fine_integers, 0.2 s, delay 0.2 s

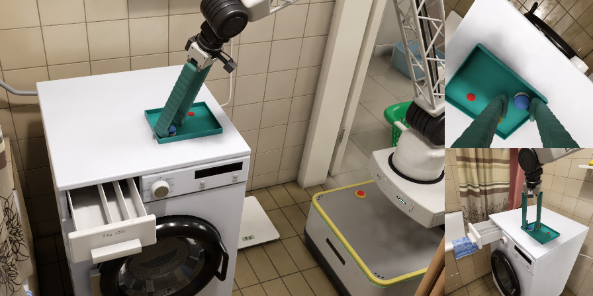R 1003 -107 888, 22 -31 -93, 82 57 0, 48. Camera 1368 1050 1719, -34 -72 -60, -93 37 7
100307,-10670,88809,12881,24688,-2493,4765

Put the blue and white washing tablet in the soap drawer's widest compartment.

100319,-10649,88797,12882,24688,-2493,3002
